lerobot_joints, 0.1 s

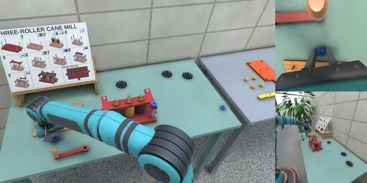R joints -20 15 97 0 68 29, 744 246 17, 0 0 -100, 16 99 0, 33. Camera 127 289 869, 51 -47 -72, -65 -76 4
{"j1.pos": -19.8, "j2.pos": 14.8, "j3.pos": 96.8, "j4.pos": 0.1, "j5.pos": 68.1, "j6.pos": 28.9, "grip.pos": 30}

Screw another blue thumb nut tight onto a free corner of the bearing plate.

{"j1.pos": -19.7, "j2.pos": 14.9, "j3.pos": 96.7, "j4.pos": 0.1, "j5.pos": 68.2, "j6.pos": 28.9, "grip.pos": 0}
